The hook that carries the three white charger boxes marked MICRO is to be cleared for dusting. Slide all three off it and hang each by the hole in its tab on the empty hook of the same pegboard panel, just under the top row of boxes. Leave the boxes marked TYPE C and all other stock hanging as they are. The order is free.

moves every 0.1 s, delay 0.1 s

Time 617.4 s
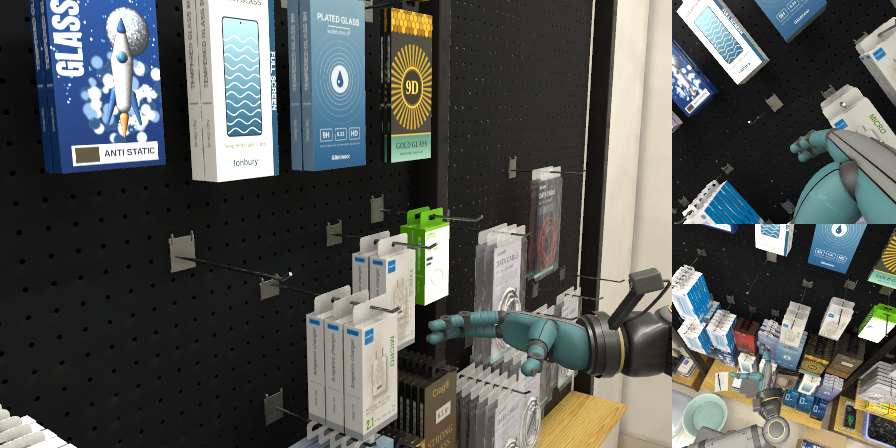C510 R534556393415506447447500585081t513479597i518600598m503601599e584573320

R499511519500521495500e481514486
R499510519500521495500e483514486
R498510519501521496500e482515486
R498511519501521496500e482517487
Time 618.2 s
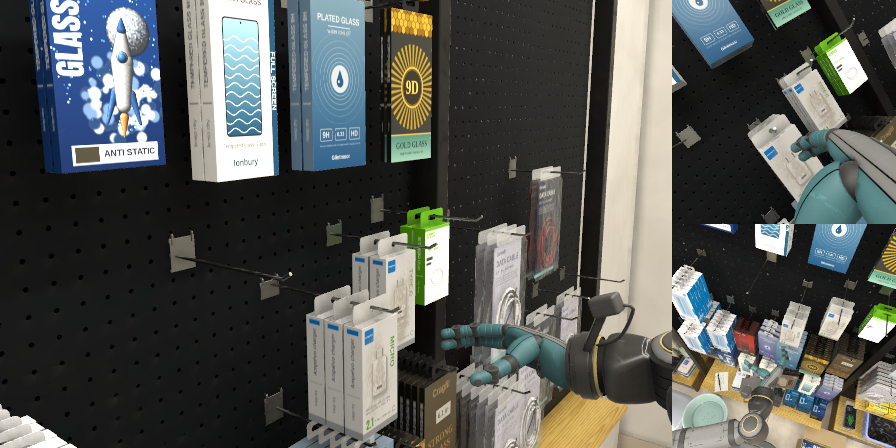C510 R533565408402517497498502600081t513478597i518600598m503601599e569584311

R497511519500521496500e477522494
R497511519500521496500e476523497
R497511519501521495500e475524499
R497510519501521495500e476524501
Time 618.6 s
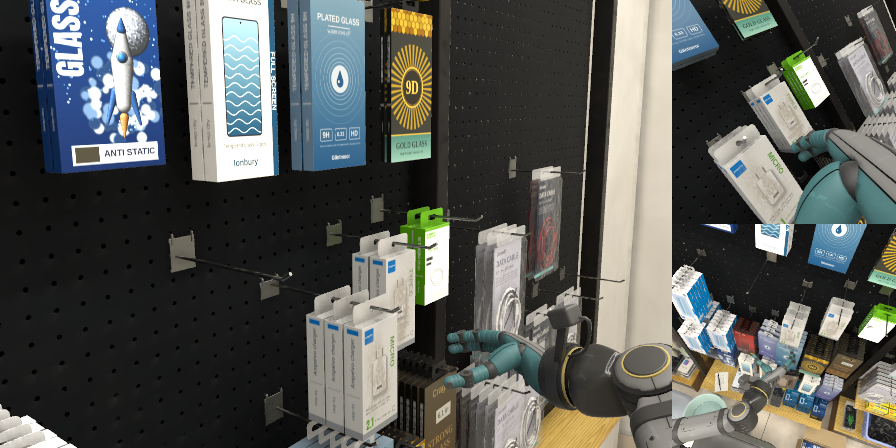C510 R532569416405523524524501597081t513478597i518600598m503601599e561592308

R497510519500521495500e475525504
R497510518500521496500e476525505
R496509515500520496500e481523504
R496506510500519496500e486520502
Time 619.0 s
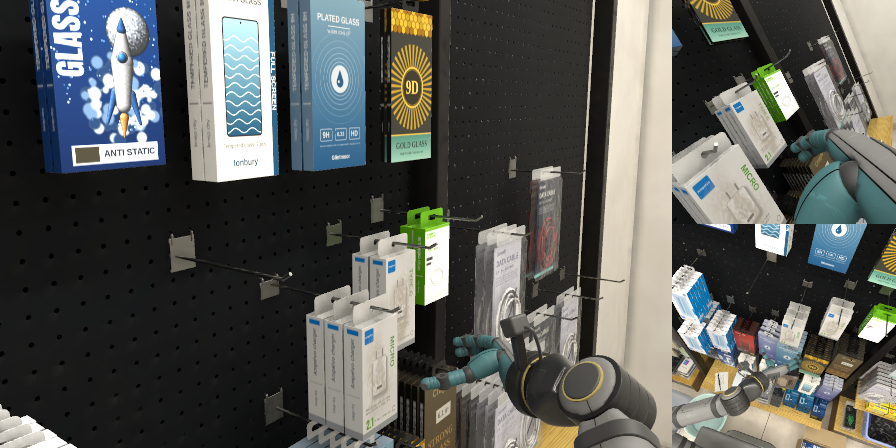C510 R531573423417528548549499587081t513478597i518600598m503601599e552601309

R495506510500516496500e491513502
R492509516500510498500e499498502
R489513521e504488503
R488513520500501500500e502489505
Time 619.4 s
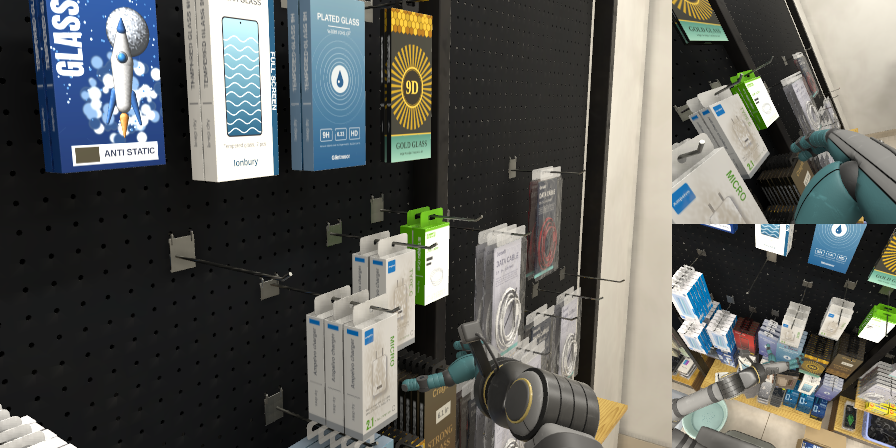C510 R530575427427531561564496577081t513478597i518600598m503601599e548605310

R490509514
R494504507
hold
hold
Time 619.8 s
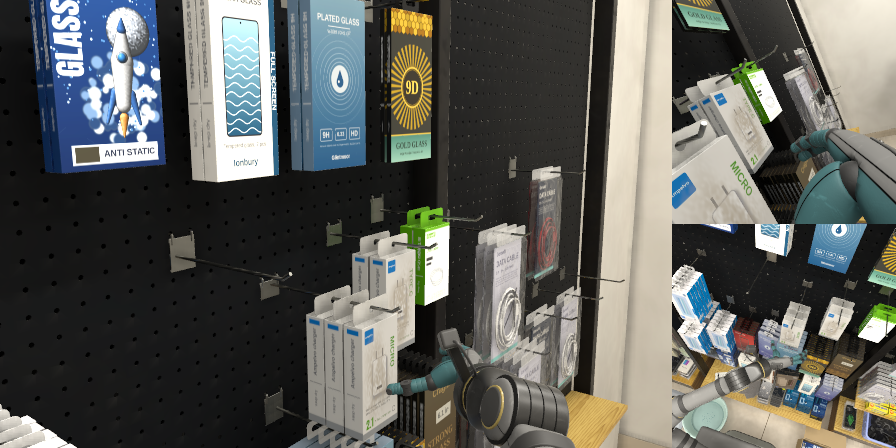C510 R526579432428531562564496577081t513478597i518600598m503601599e549602312

hold
hold
R501500502
hold
hold
R500500502
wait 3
R494500504t500504502i500496503m500494503
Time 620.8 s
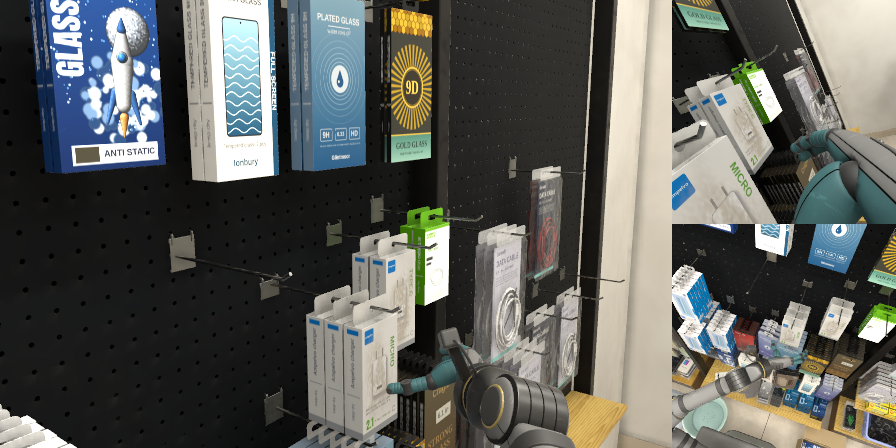C510 R526579432428531562564496577081t513478597i518600598m503601599e549602312

R488500508t500505503i500495503
R481501512
R478501514500499500500
R479501513t500503501i500496502m500498501
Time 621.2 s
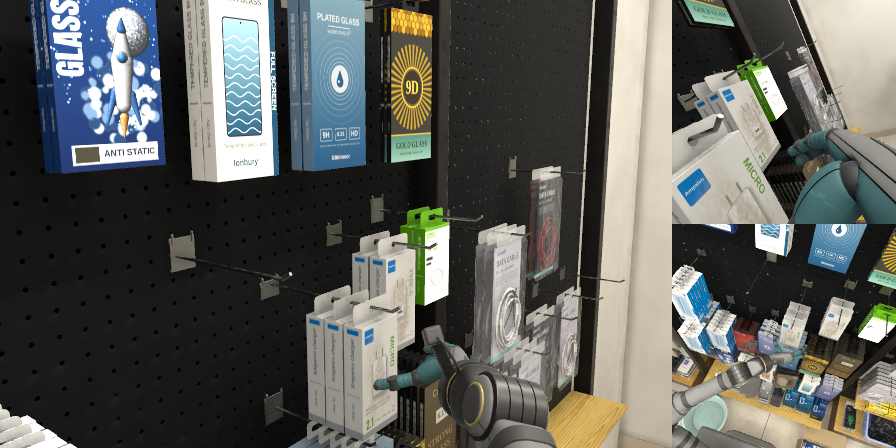C510 R522579435428531562564496577081t513482599i518596600m503596602e547602315

R483500512t500498499i500500501m500500501
R487499510t500501500i500499500m500499500
R490500508t500499500i500501499m500501500
R495500506t500501500
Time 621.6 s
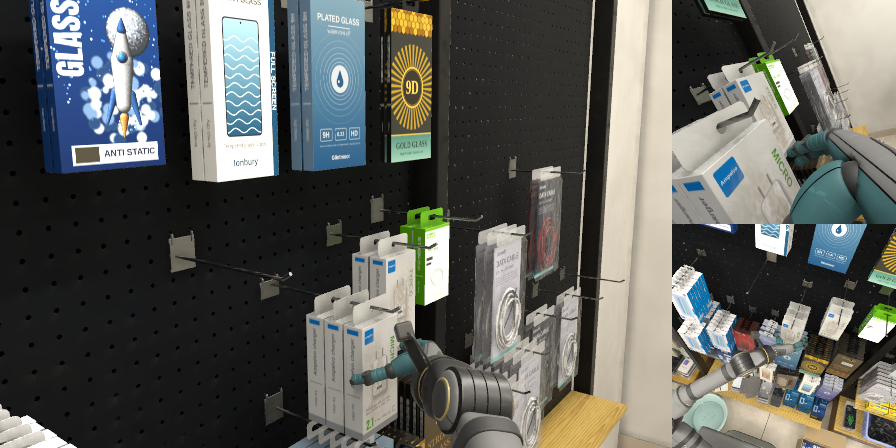C510 R515579439427531561564496577081t513483600i518594602m503595602e544601319

R498500503
hold
hold
Rt500504503i500496503m500493503
Rt500509505i500490505m500488503
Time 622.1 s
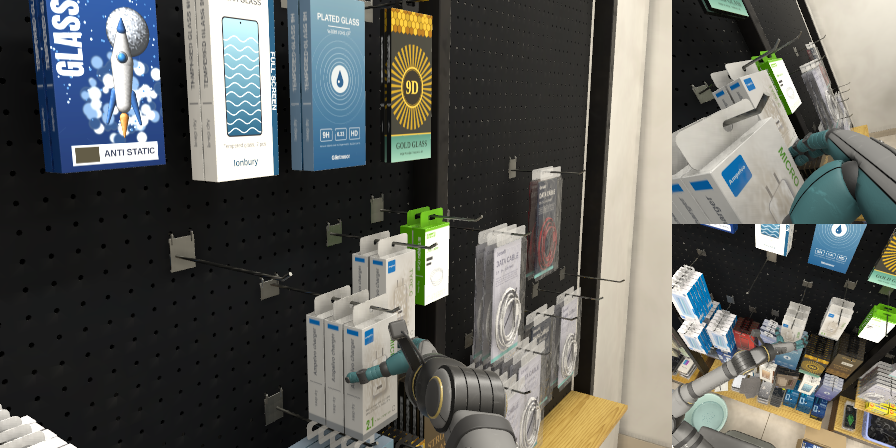C510 R514579440427531561563496577081t513484600i518595601m503595603e544601321

Rt500510504i500487504m500487502
Rt500512502i500487502m500489500
Rt500503500i500498500m500495500
Ri500498501m500499500
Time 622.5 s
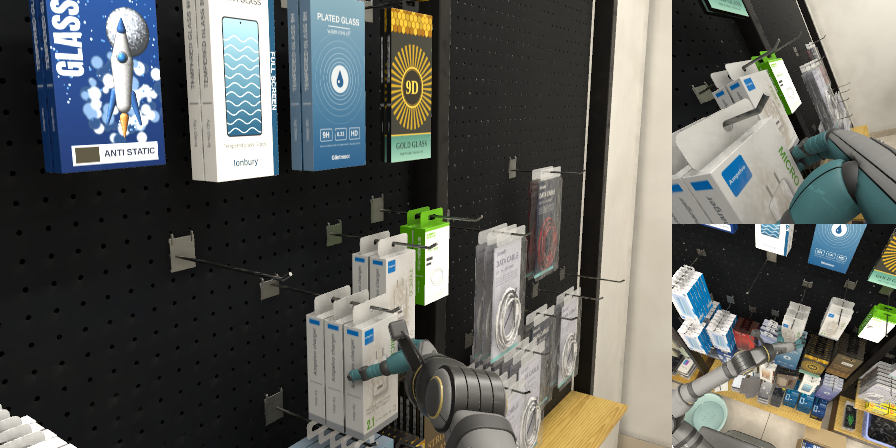C510 R514579440427531561563496577076t513493604i518582605m503581605e544601321

Rt500513502i500489502m500495500
Rt501527503i499479502m500490500
Rt501532502i499478501m500489500
Rt501534501i499478500m500486499
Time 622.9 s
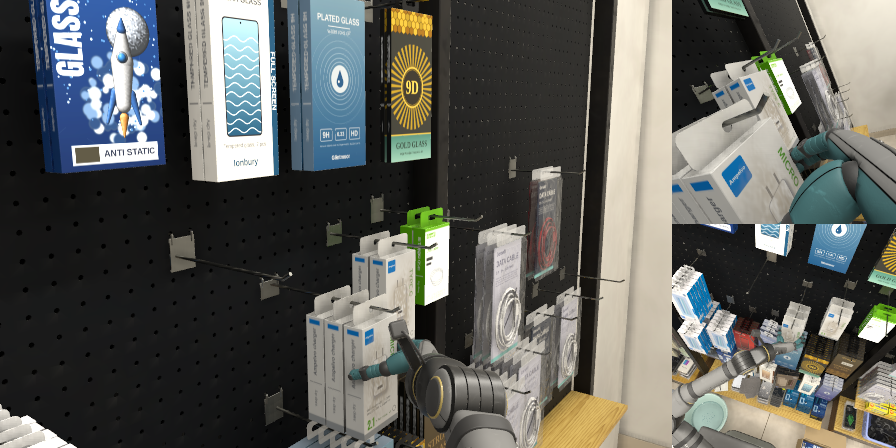C510 R514579440427531561564496577073t513495604i518580606m503580605e544601321

Rt501536501i500475499m500485499
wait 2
R501499500500501500500
R503498498499502499500
R507498495
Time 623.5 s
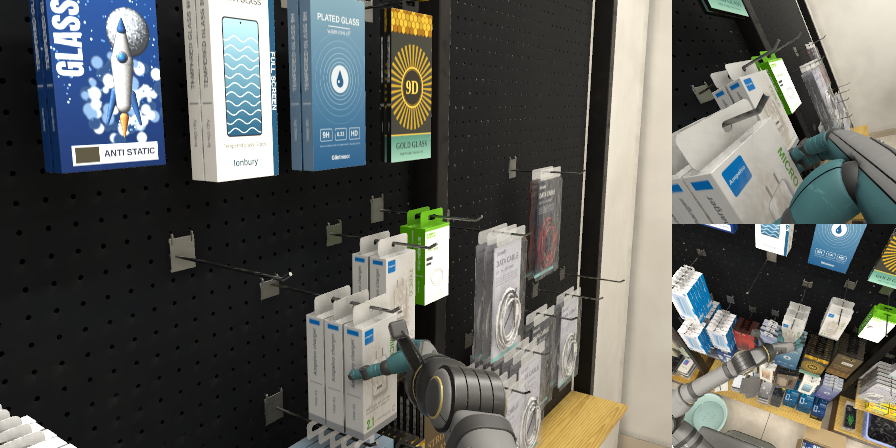C510 R514579440427531561564496577072t512495605i518579606m503579605e544601320

R510499492e501505493
R512499491
R512499491
R511499493
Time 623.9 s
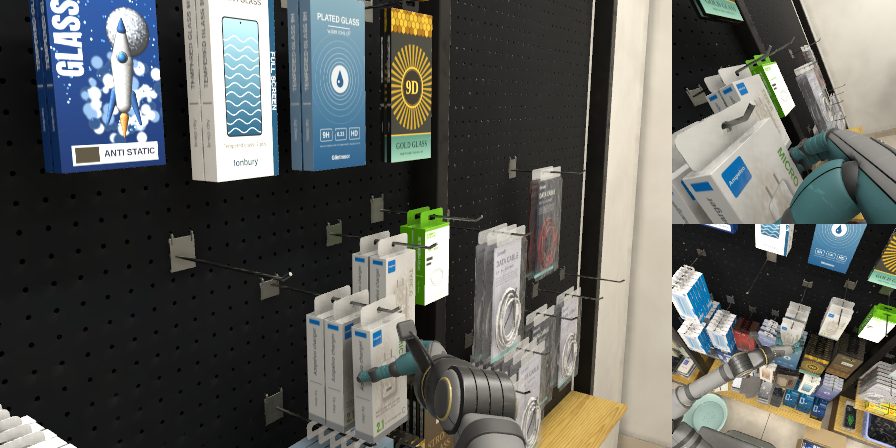C510 R517579437429532562565496576072t512495605i518579606m503579605e544603318

R509499494
R507498496t503535501i499477499
R507495496
R507494496
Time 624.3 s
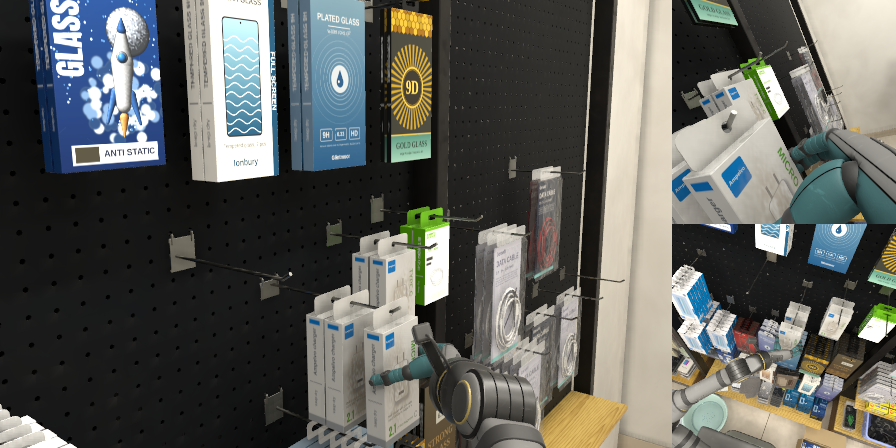C510 R520578434429532562565496576072t512495605i518579606m503579605e546603316

R507494496
R507494496
R508494495
R511495491
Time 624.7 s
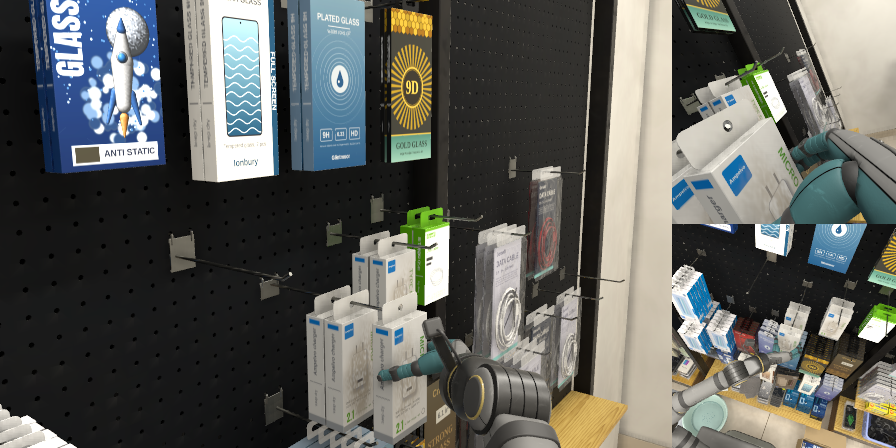C510 R523576432429532562565496576072t513495605i517579605m503579605e547602314

R514495486
R504493478e508507485
R490489470e511507482
R473486463500501500500e513506482
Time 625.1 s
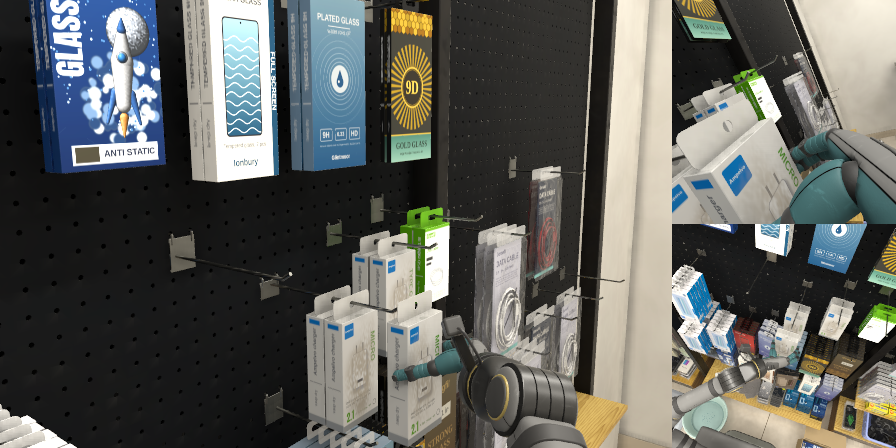C510 R527574427429532562565496576072t513495605i517579605m503579605e550603310

R463484459e514503484
R457483458e509504489
R456483459e506501494
R458484466e500499500
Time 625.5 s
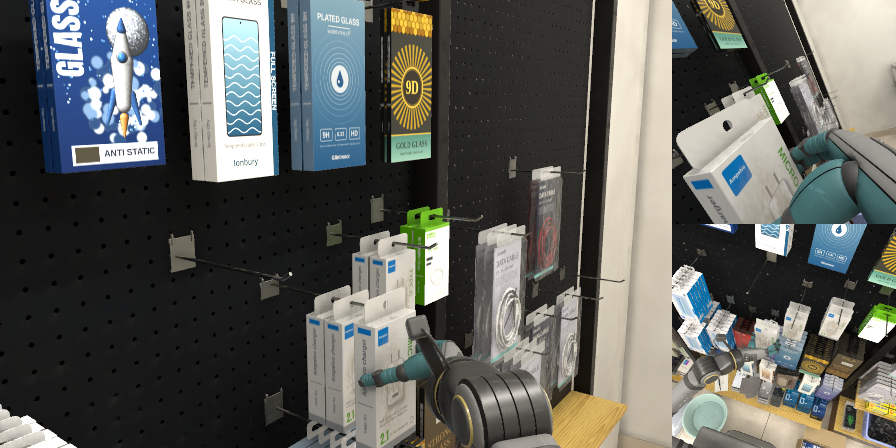C510 R514569412429532563566496575072t513495605i517579605m503579605e554605304

R463486476e495498506
R471490487t501535501e492499509
R479493493
R489496498
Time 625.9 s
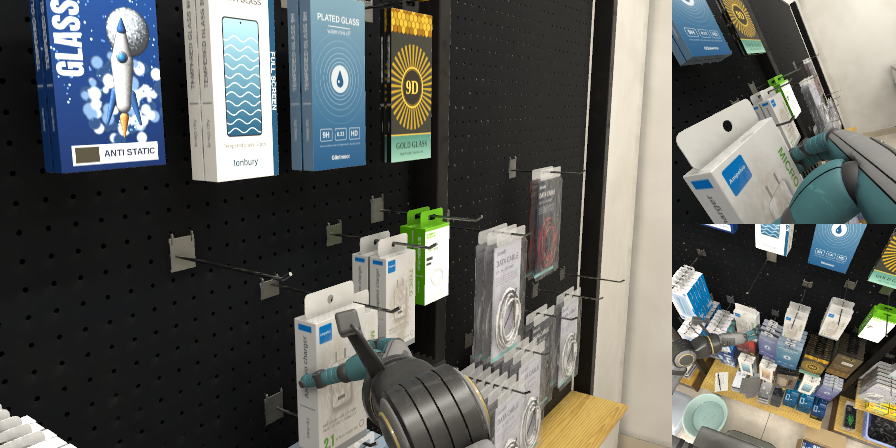C510 R500564402429532563566496575072t513495605i517579605m503579605e552605306

hold
hold
hold
R497494504
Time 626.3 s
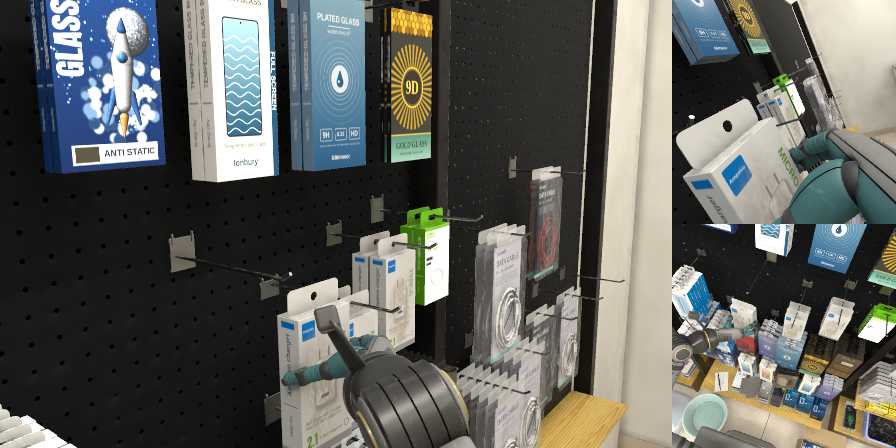C510 R497563401429532563566496575072t513495605i517579605m503579605e551605307

R494488507
R492486510
R492488511t500535501m501486499
R491493510
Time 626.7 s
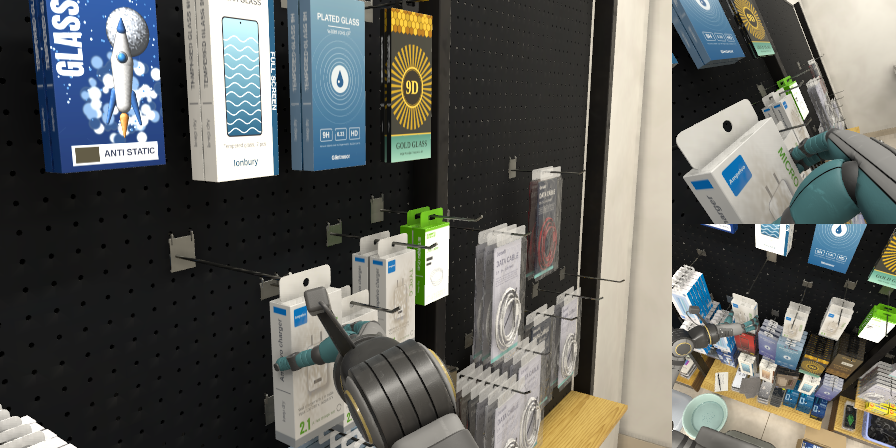C510 R495560402429532563566496575072t513495605i517579605m503579605e550602311

R491497509
R492500508
R493501507
R495503507
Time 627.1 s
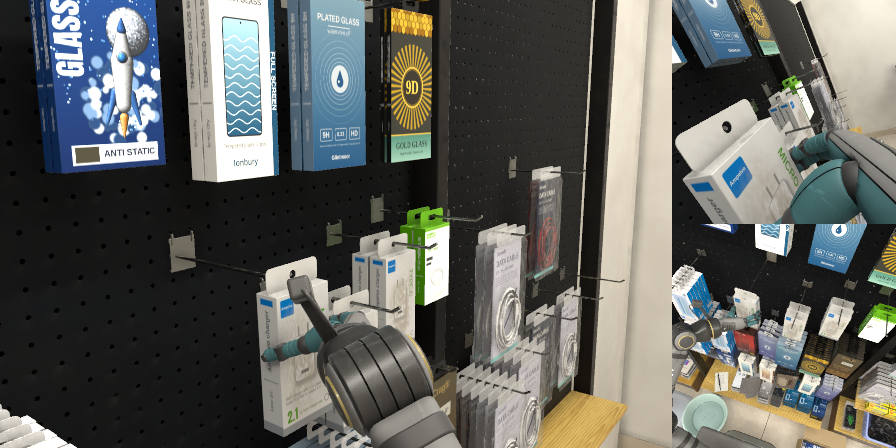C510 R491558406429532563566496575072t511495605i518579606m504579605e548600315

R495504506
R494505506
R493505507
R491504509t503534501
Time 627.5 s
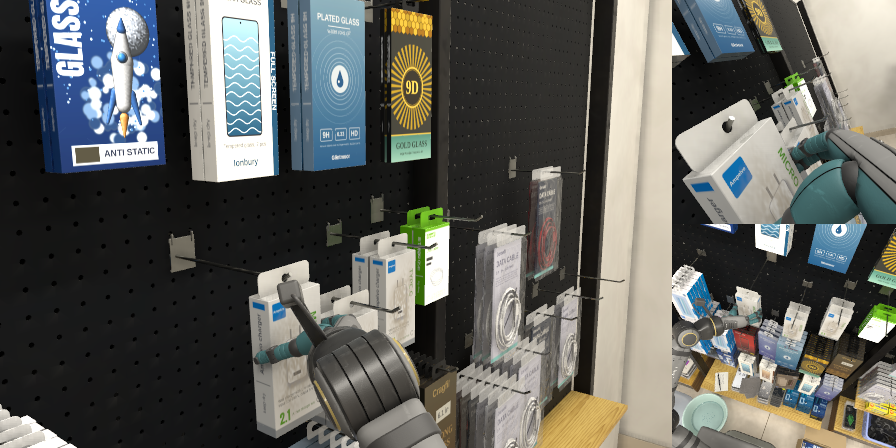C510 R489560408429532563565496576072t511495605i518579606m504579605e547601316

R488501512
R483500516
R478500520
R475500522
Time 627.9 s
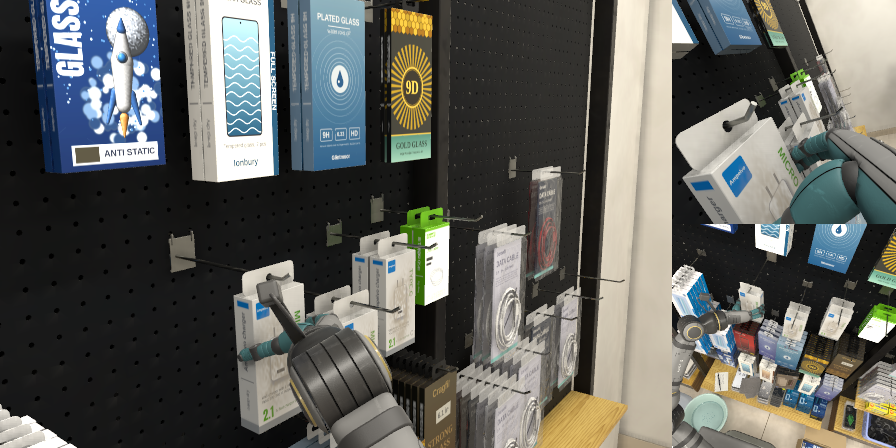C510 R485560411429532563566496575072t512495605i518579606m504579605e545600320

R475499523
R477499521
R480500519
R485500514
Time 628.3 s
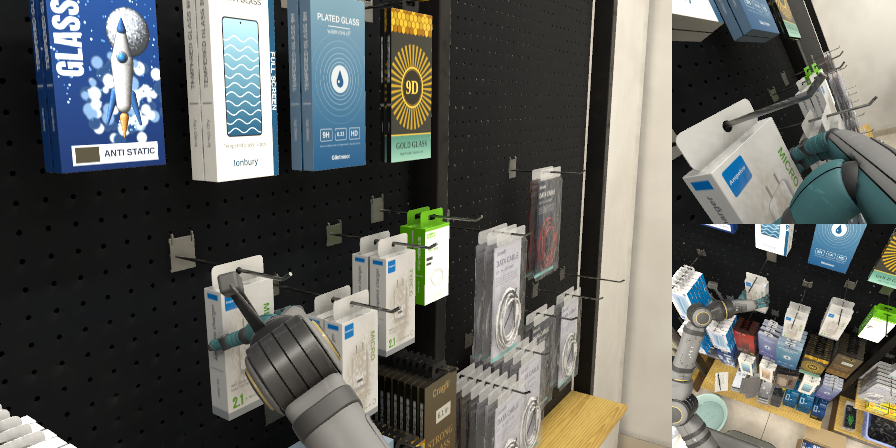C510 R475560419430532563566496575072t512495605i518579606m504579605e541598333

R490500510
R495500506
R498500503
hold
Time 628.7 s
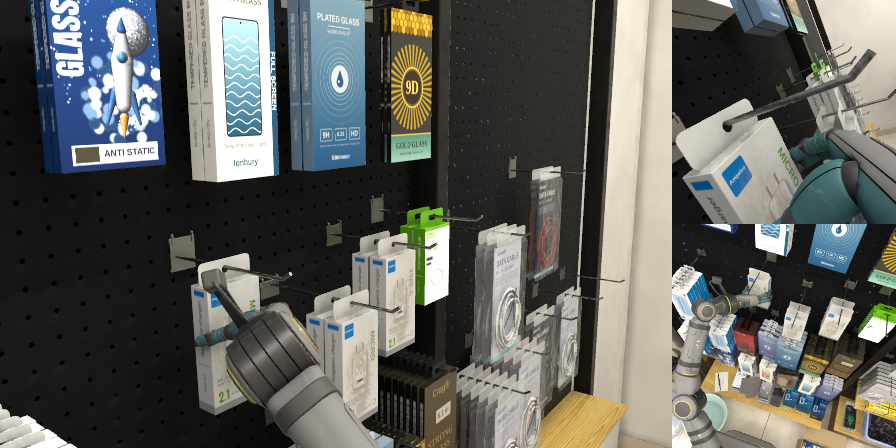C510 R471561423429532563566496575072t512495605i518579606m504579605e539598340

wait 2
Rt502526502i500482500m500489499
Rt500508502i500494501m500496500
Rt500499500i500501500m500501500
Rt500500499i500501500m500501500
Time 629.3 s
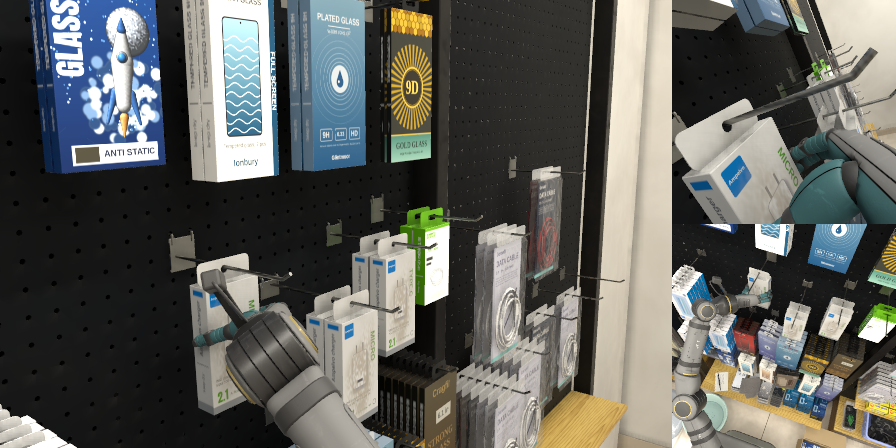C510 R470561423429532563565496576075t512492604i518580605m504580605e539598340

Rt500500499i500501500m500502500
Rt500500499i500501500m500502500
Rt499495497i500504500m500507500
Rt499487493i500517493m500516495
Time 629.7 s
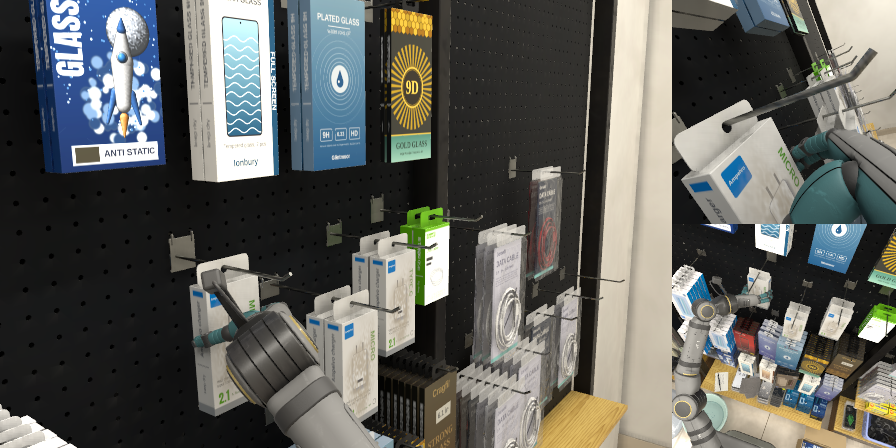C510 R470561423429532563565496576079t512491603i518583605m504583605e539598340

Rt501484492i500518492m500516494
Rt500490494i500512493m500512494
Rt501496498
Rt500501501
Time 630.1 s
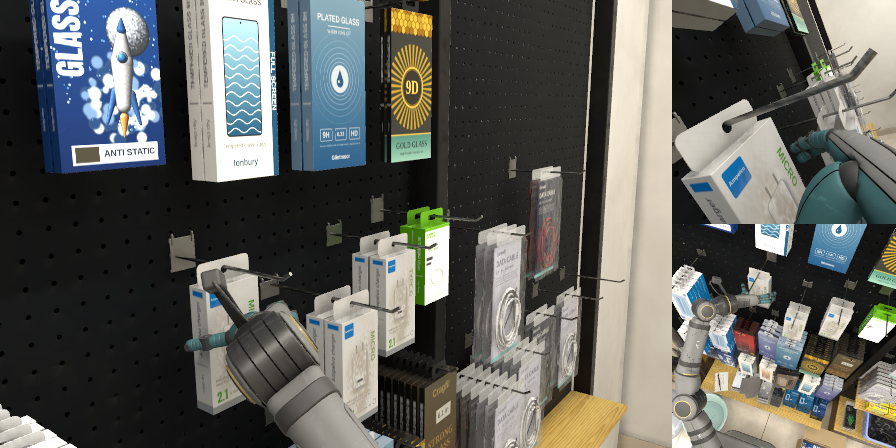C510 R470561423429532563565496576081t512476595i518600598m504600599e539598340

Rt500502502
hold
R502500500t500501500
R506500496
R513500491
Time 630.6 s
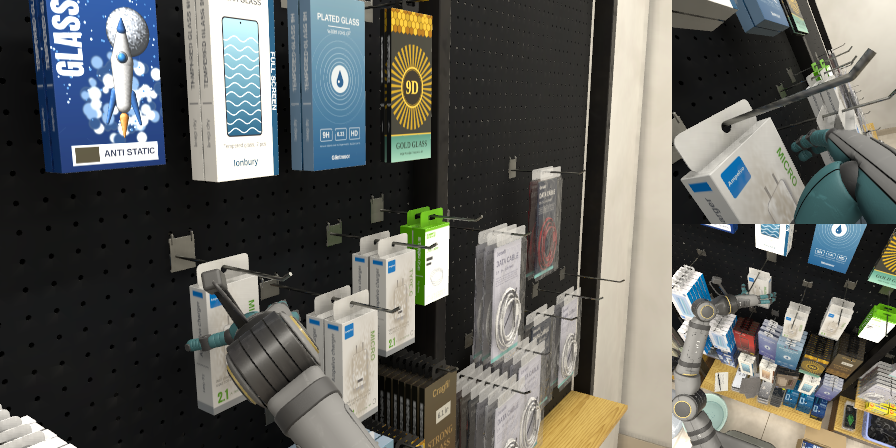C510 R471561423429532563565496576081t512478597i518600597m504601598e539598340

R522499484
R530499478
R538499471500500500500e514508453
R543500469
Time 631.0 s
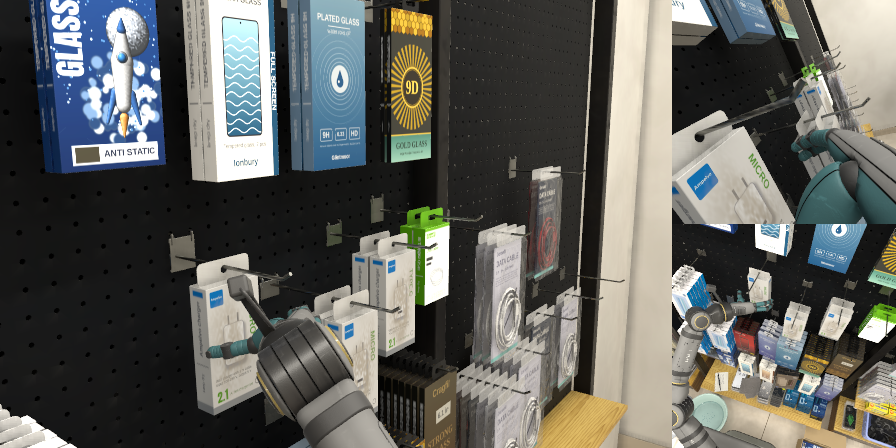C510 R477561417429532563565496576081t513478597i518600597m504601598e542599329

R548504475
R552510488
R551516507
R547521523500500500500
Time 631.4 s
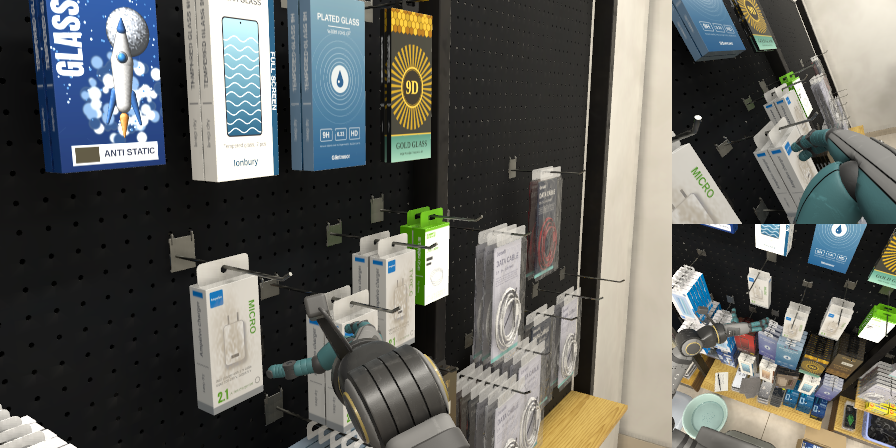C510 R497563408428531562565496576081t513478597i518600597m504601598e549602312

R544524532
R543525535
R543524535
R540524536500500500500e513482502
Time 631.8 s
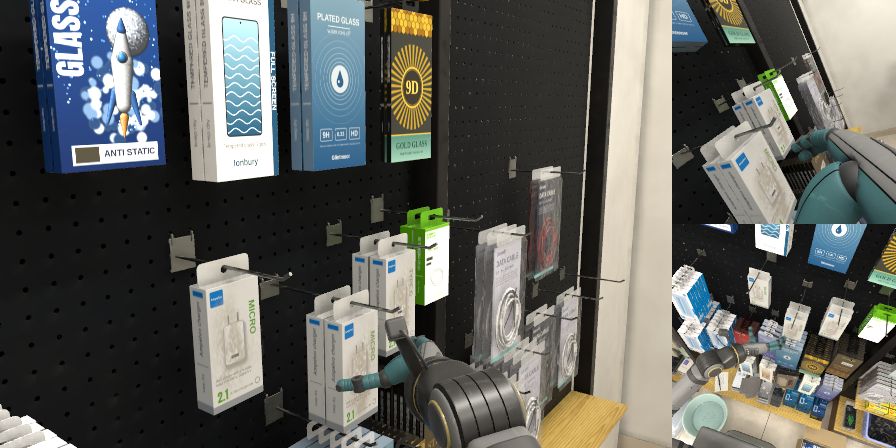C510 R511570417428531562564496577081t513478597i518600597m504601598e556600306

R527521538
R509517540
R491510536
R481504530
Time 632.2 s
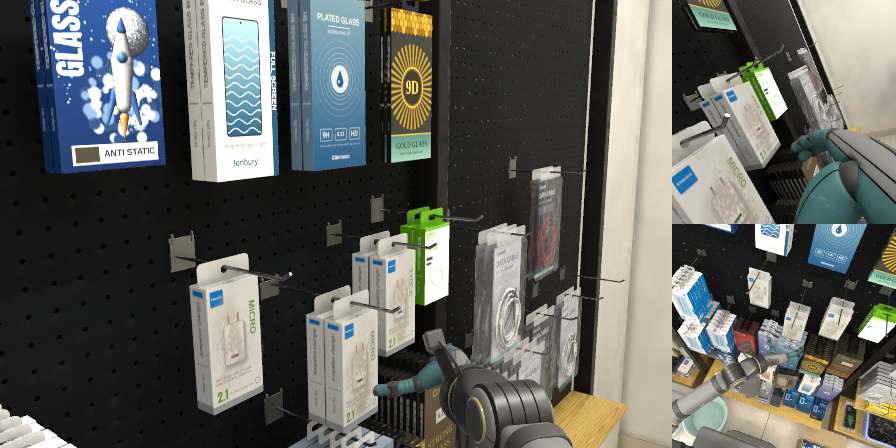C510 R521579432428531562564496577081t513478597i518601597m504601598e559593309

R480500521
R484500514
R492500507
R497500503
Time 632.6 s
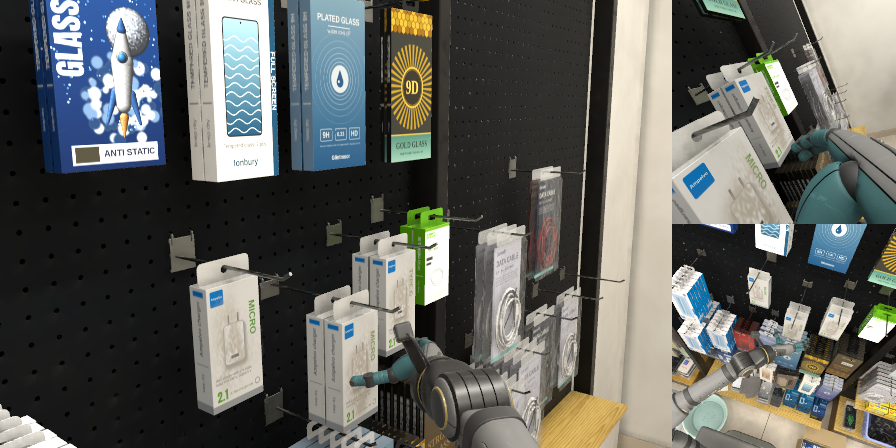C510 R515579439428531562564496577081t513478597i518601597m504601598e554590317

hold
hold
R495499505t500504503i500496503m500495503
R490499509500499500500
R487499512t500504502i500495503m500495503
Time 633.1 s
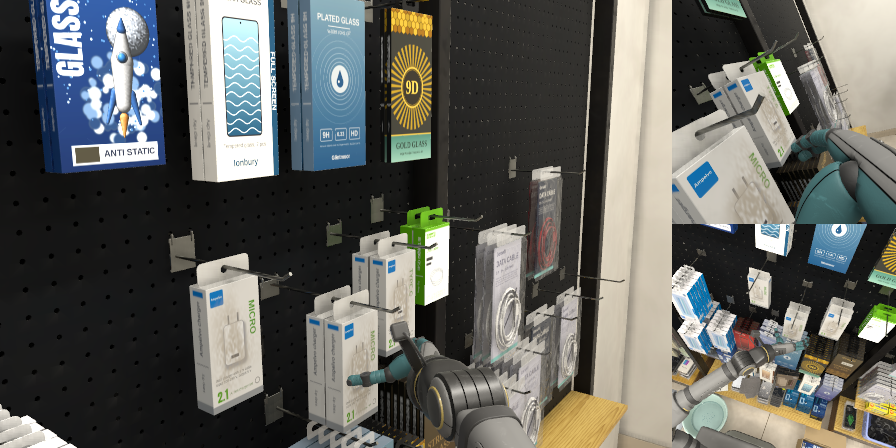C510 R514579440428531562564496577081t512479597i518600598m504600599e553590318

R487500512i500498501m500500501
R488499511t500505502i500495502m500498501
R490500509t500498499i500499500m500499500
R494500506t500501501i500498501m500497501
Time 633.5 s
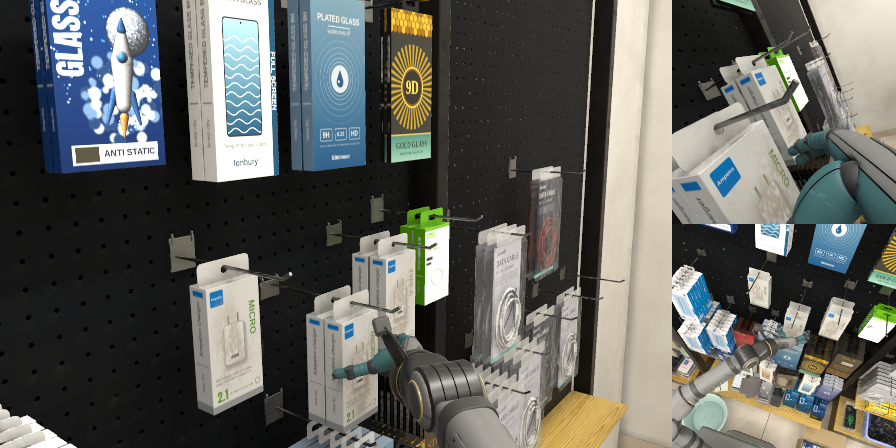C510 R510579443427531561564496577081t512483600i518596600m504597602e550590323

Rt500510503i500493502m500495501
Rt500501500i500502499m500500501
Ri500503499m500502499
Rm500503499
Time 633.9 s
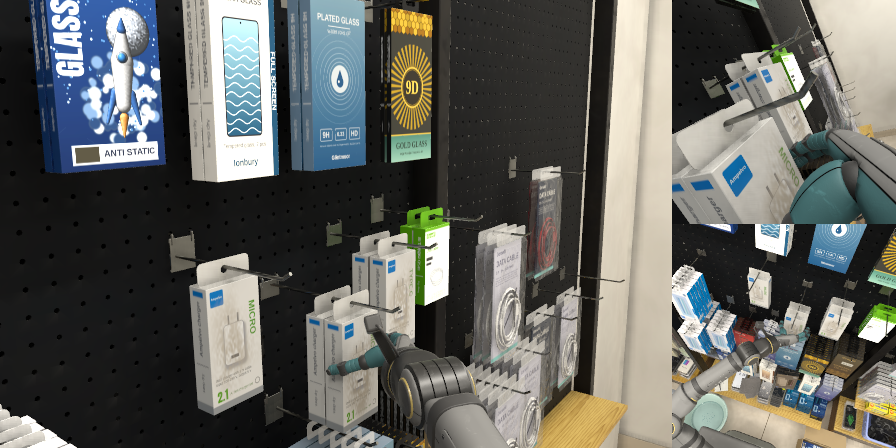C510 R507579445427531561564496577081t512489602i518590602m504592603e549591325

Rt500499500i500501500m500497501
Rt500506503i500494503m500491503
Rt500510504i500490505m500489503
Rt500509504i500490504m500490502
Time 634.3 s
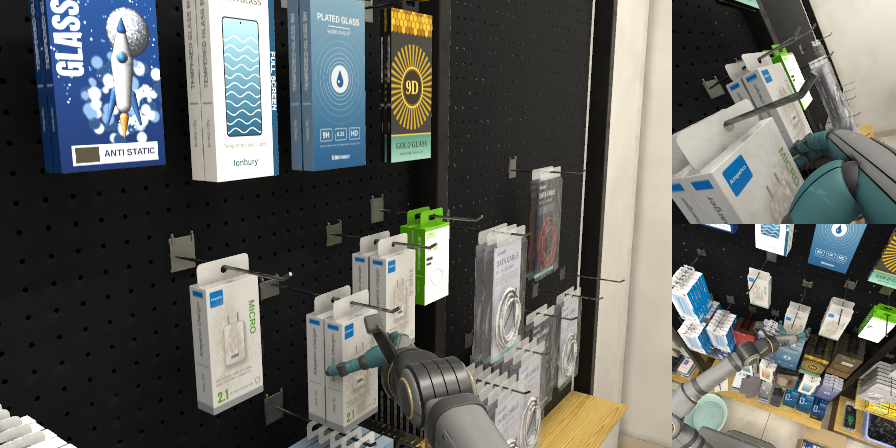C510 R507579445427531561563496577081t512485601i518595601m504593603e549591324

Rt500507502i500490502
Rt500501500i500497501m500495500
Ri500497501m500498500
Rt501515502i500489502m500495500
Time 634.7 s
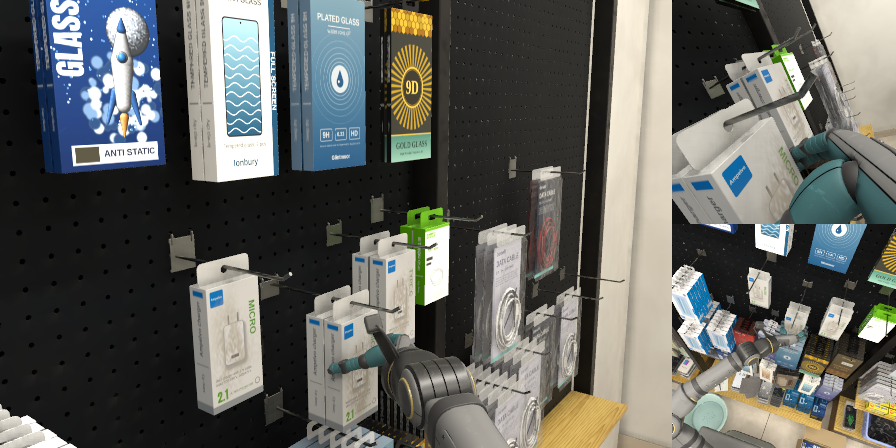C510 R507579445427531561563496577078t512493604i518584605m504582605e549591324

Rt501529503i499480502m500491500
Rt501533502i499479502m500490500
Rt501535501i499478500m500485499
Rt501535501i500476499
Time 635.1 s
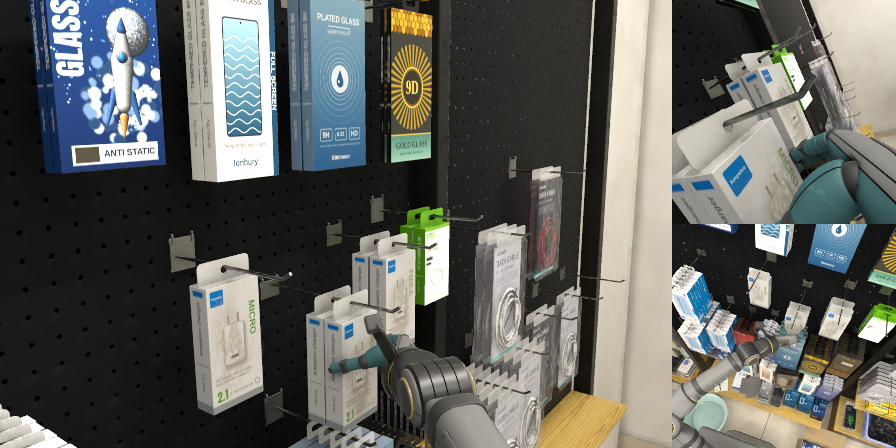C510 R507579445427531561563496577073t512496605i517581606m504580605e549591324

hold
hold
R502498499499501499500
R504497497498502499500
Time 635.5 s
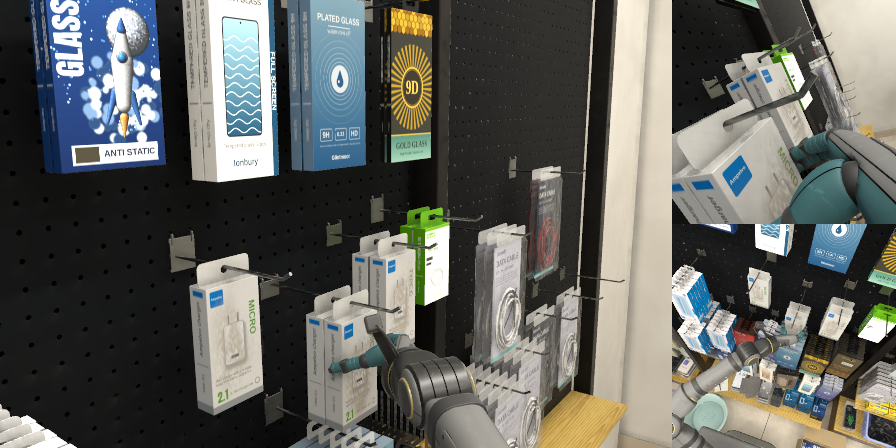C510 R507579445427531561563496577072t512496605i518580605m504580606e549591324

R508497493
R513499490
R519499485
R524499482
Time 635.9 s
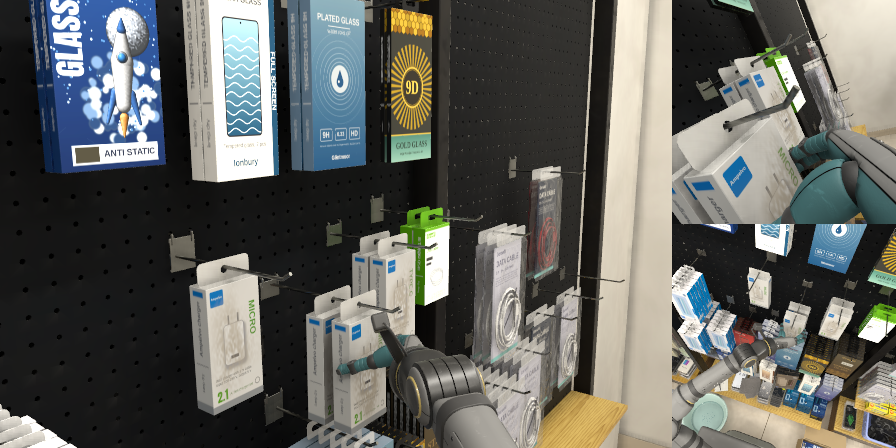C510 R511579442429532562565497576072t512495605i518580605m504580606e550591322

R523499483
R519500486
R513500491
R509500494
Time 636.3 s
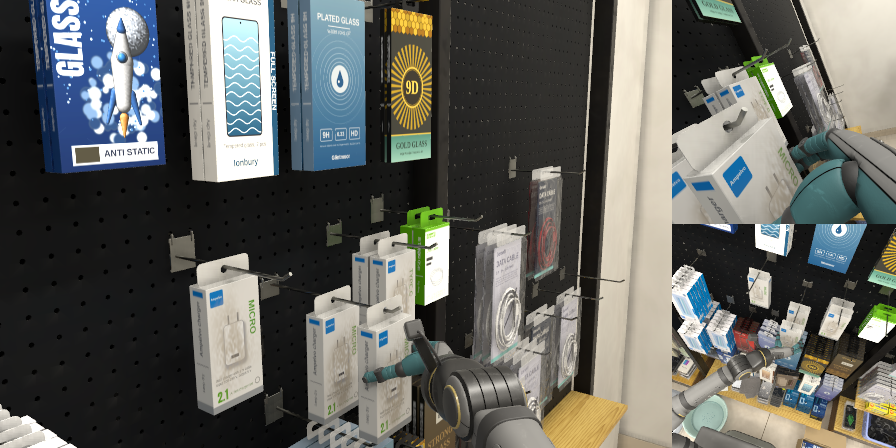C510 R519578436429532562565497576072t512495605i518580605m504580606e556591315

R507498496
R507495496t503534501
R507494496
R507494496
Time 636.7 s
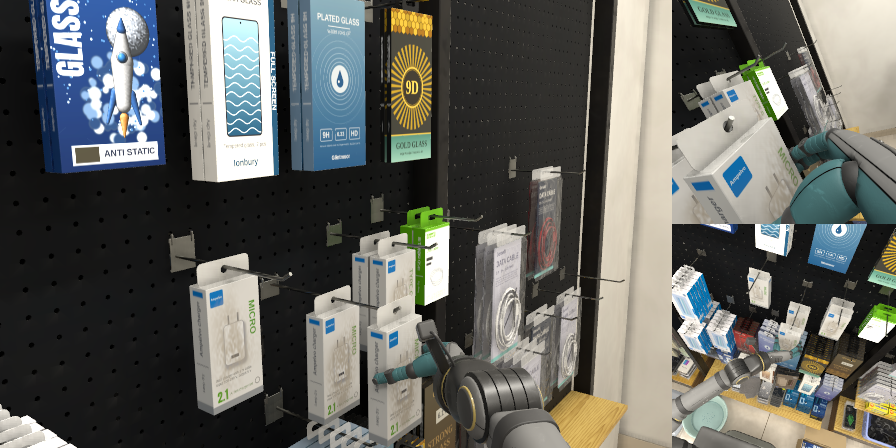C510 R521577433429532562565497576072t512495605i518580605m504580606e558591312

R506495496
R507494495
R511495493e504503493
R513495489
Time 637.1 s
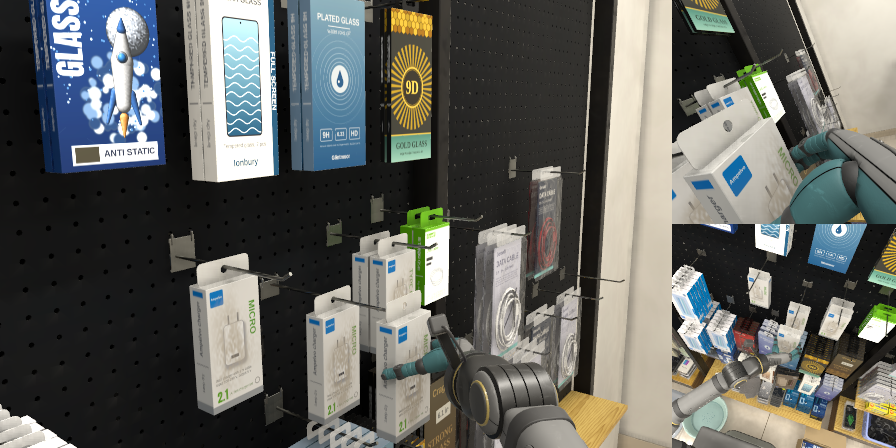C510 R524575431429533562565497576072t513495605i518580605m504580606e559591311

R507493483
R497489477
R482485471
R471482468
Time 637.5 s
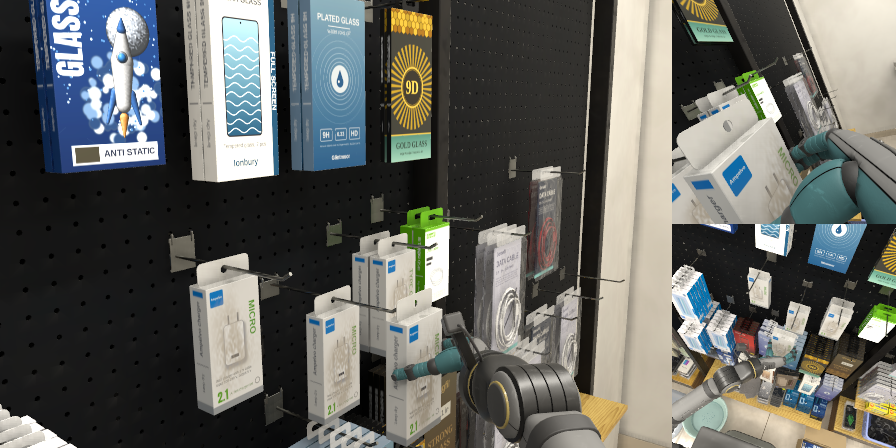C510 R525572424429532562565497576072t513495605i518580605m504580606e561594307

R464480467
R462479466
R462479467
R462480470
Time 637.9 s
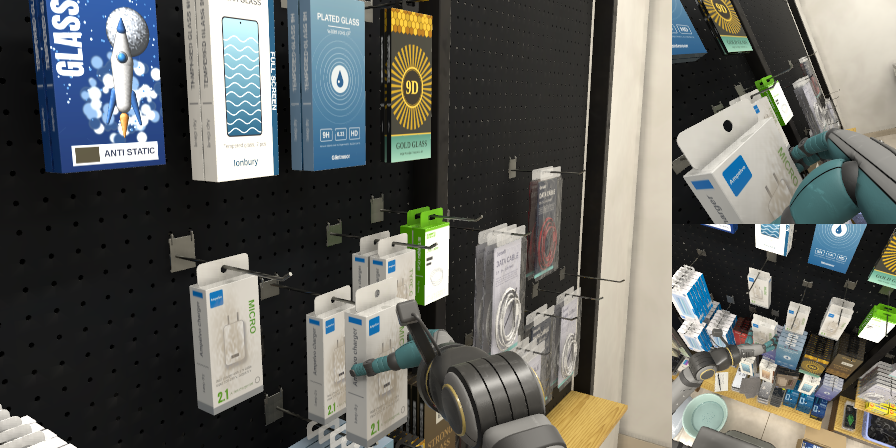C510 R512565411429532562565496576072t513495605i518580605m504580606e557600305

R465482478e487502511
R469486485
R477490492
R484493496
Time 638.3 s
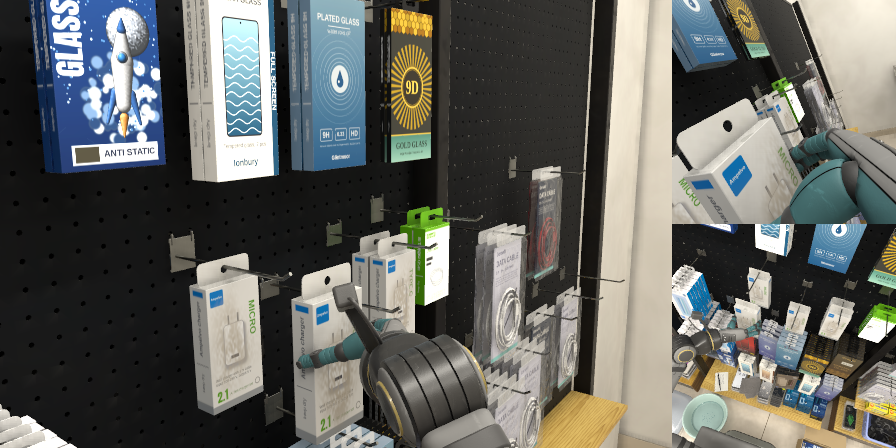C510 R499559403429533562565496576072t513495605i518580605m504580606e552601308

R492496499
hold
R500499501
hold
hold
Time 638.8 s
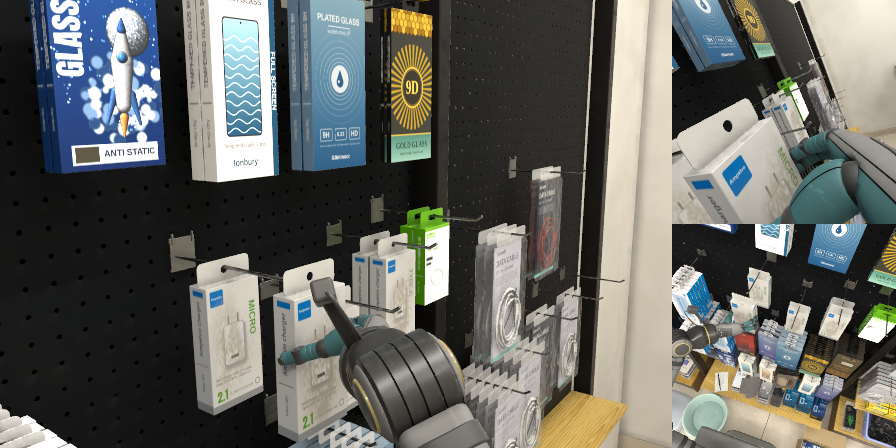C510 R496558402429533562565497576072t513495605i518580605m504580606e551601310

R497499504
R494500507t501534501
R492500509
R493500509
R494499507
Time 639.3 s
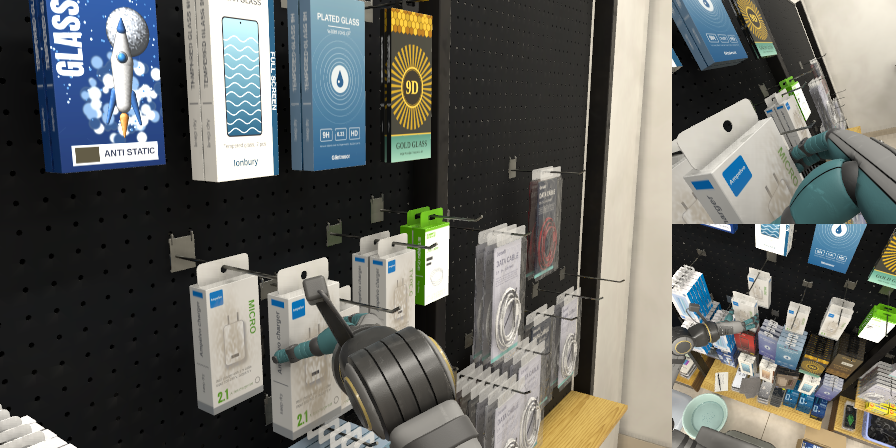C510 R494558403429533562565497576072t512495605i518580605m504580606e550600312

R494500507
R494501506
R494502506
R495503507
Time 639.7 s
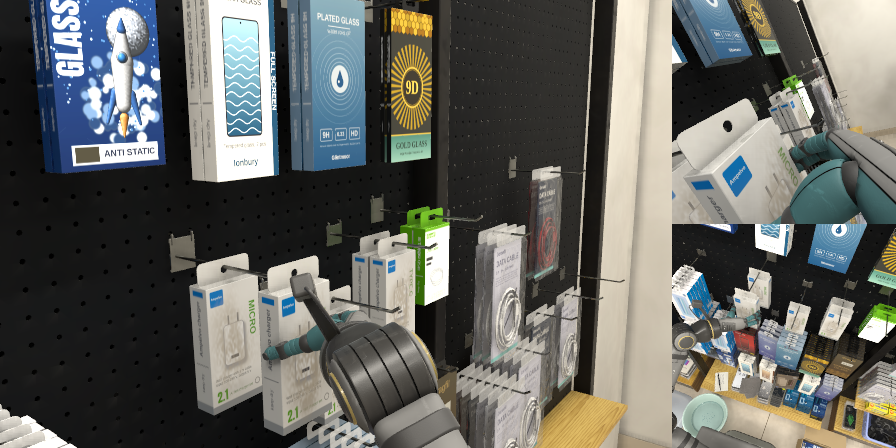C510 R492558405429533562565496576072t512495605i518580605m504580606e549600314

R494504507
R494505506
R494505506
R492503508
